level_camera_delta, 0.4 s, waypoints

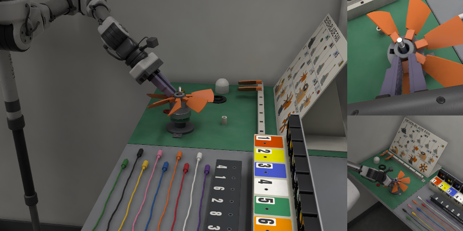R -17 502 1253, 70 68 -24, -33 0 -94, 11. Base. Camera 1437, -1 42 91, 100 1 0

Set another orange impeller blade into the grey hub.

R500498491501469504489 B500500500
